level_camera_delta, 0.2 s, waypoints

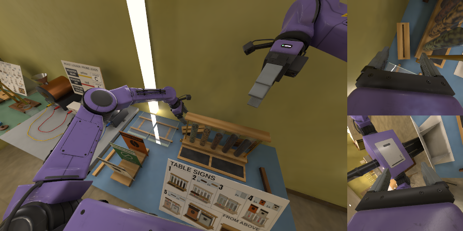R 211 187 236, -47 69 -55, 51 72 47, 82. L 78 558 506, 53 85 0, -11 7 -99, 82. Base. Camera 1476, 0 73 68, 100 0 0

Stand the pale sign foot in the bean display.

R499501500 L534558504493481492500 B500500500
